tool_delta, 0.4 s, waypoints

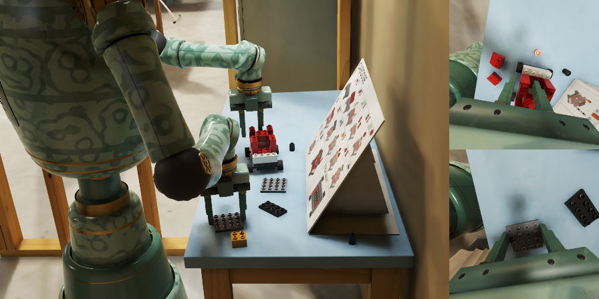R -48 687 1108, 0 100 0, 99 0 12, 63. L 28 619 1429, -1 100 1, 100 1 4, 35. Base. Camera 1440, -3 42 91, 100 8 0

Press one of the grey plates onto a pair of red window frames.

R515509460500500501490 L500499470 B500500500
